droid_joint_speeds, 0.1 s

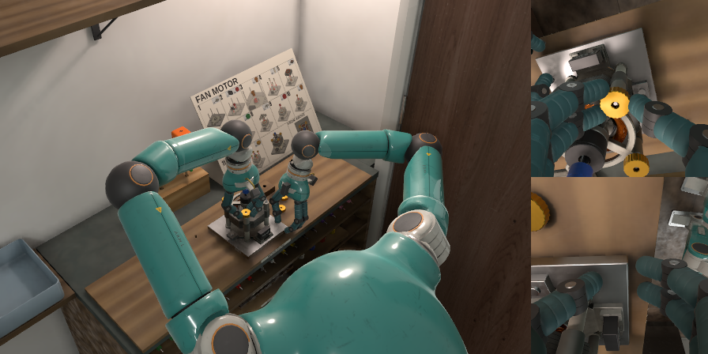R joints 90 75 -51 118 100 -82 -128, 449 -161 42, -3 28 -96, -98 -20 -3, 26, tips 0 -22 145, 12 21 146, -12 22 147. L joints 148 38 -101 91 -56 73 157, 464 -48 131, -1 -5 -100, 13 99 -5, 15, tips 0 15 145, 12 -16 147, -12 -17 146. Torso joints 368. Base. Camera -371 440 1046, 64 -42 -64, -56 -83 -1

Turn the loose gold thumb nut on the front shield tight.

[0.00, 0.00, 0.00, 0.00, 0.00, 0.00, 0.00, 0.77, 0.000, 0.000, 0.000, 0.000, 0.000, 0.000, 0.000, 0.000, 0.000, -0.21, 0.00, 0.28, -0.07, -0.15, 0.24, -1.43, 1.00, 0.000, 0.000, 0.000, 0.000, 0.000, 0.000, 0.000, 0.000, 0.000, 0.000, 0.000, 0.000, 0.00]
